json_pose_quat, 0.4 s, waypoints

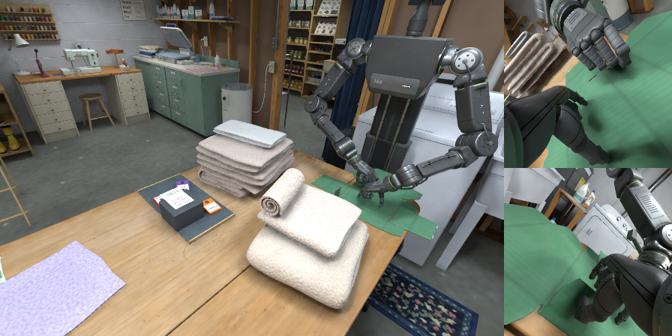R 278 63 25, -1 23 -97, -3 97 23, 19, tips 13 18 91, 14 63 91, 5 37 62, -8 34 55, -18 33 50. L 375 117 12, 0 -2 -100, -11 99 -2, 58, tips 10 10 103, 14 -84 105, 5 -37 63, -8 -33 56, -18 -32 50. Base. Camera 1342 330 654, -63 -59 -51, -70 71 3
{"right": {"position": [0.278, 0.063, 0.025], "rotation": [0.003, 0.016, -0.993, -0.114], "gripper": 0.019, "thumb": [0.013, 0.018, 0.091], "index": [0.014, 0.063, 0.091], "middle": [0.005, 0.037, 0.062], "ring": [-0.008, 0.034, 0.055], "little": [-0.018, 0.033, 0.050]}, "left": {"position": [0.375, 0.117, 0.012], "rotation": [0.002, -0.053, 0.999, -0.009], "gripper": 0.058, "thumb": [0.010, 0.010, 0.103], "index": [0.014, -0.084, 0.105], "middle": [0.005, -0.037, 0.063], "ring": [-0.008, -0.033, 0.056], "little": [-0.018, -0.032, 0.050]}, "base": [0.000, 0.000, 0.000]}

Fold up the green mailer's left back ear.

{"right": {"position": [0.278, 0.068, 0.001], "rotation": [0.002, 0.016, -0.993, -0.114], "gripper": 0.022, "thumb": [0.013, 0.015, 0.091], "ring": [-0.008, 0.034, 0.056]}, "left": {"position": [0.370, 0.118, -0.001], "rotation": [-0.001, -0.058, 0.998, -0.004], "gripper": 0.043, "thumb": [0.019, 0.006, 0.103], "index": [0.016, -0.075, 0.107], "middle": [0.005, -0.036, 0.063], "little": [-0.018, -0.032, 0.051]}, "base": [0.000, 0.000, 0.001]}
